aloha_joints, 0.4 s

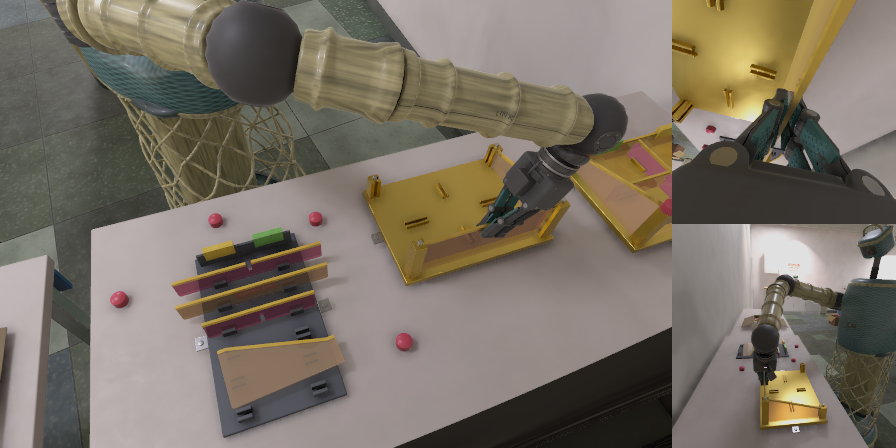R joints 105 4 59 62 -67 -95 -11, 859 24 99, -18 -35 -92, 88 -48 1, 4. Torso joints 654. Base. Camera 953 -491 736, -40 42 -82, 74 68 -1
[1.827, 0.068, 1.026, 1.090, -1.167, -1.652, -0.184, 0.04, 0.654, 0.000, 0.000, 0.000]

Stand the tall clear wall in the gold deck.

[1.827, 0.068, 1.025, 1.090, -1.167, -1.651, -0.184, 0.18, 0.654, 0.000, 0.000, 0.000]
